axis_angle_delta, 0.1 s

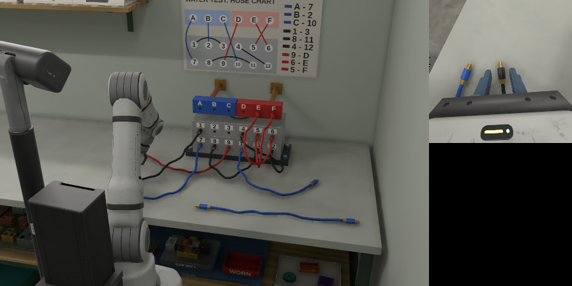R 445 237 887, -31 44 -84, 82 57 0, 36. Base. Camera -847 -581 1739, 85 30 -44, 33 -94 -1

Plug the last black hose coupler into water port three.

position: 0.1 0.0 -0.9; rotation: 0.00 0.01 1.00 1.0; gripper: 3.2
